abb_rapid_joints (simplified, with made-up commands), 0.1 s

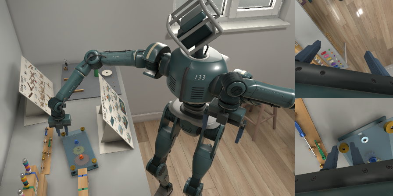R joints 85 64 -119 62 -75 59 130, 459 -541 839, 0 0 -100, -71 71 -1, 30. L joints 139 57 -105 109 -56 107 -124, 358 260 1249, 0 0 -100, -4 100 0, 110. Torso joints 448. Base. Camera 1054 414 1932, -65 -43 -63, -57 82 2
T_ROB_R: MoveAbsJ [84.6,63.7,-119.4,62.5,-75.1,58.6,130.2], v10, fine, tool0;
T_ROB_R: g_MoveTo 30.2;
T_ROB_L: MoveAbsJ [138.9,56.8,-104.6,108.7,-56.3,106.9,-124.2], v10, fine, tool0;
T_ROB_L: g_MoveTo 110.0;
Set_torso [447.7];
Set_base [0.0,0.0,0.0];

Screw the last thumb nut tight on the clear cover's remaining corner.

T_ROB_R: MoveAbsJ [83.3,64.2,-117.1,62.7,-76.3,59.2,101.5], v100, fine, tool0;
